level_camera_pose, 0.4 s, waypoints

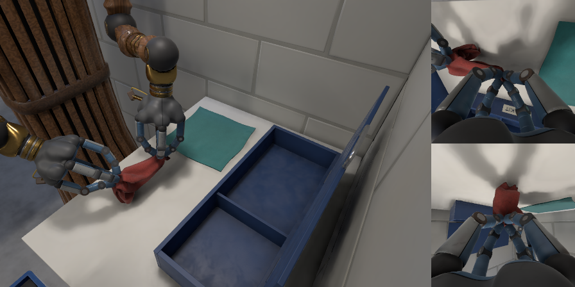R -269 564 465, 79 61 5, 39 -56 74, 9, tips 0 -11 178, 12 3 178, 0 18 176, -11 3 178. L -156 564 570, -11 97 -21, -23 18 96, 4, tips 0 11 178, 15 0 177, 1 -13 178, -14 -3 177. Base. Camera 667, 1 68 73, 100 -1 0
R433641366579561505539444574009t500500500i500500500m500500500r500500500 L461641393489597479477518596004t500500500i500500500m500500500r500500500 B500500500

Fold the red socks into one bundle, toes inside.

R434641366578562505539445574000t500521486i467497476m500473481r534497475 L463642392489597479477518596000t500477485i469499477m499532476r530503479 B501500500
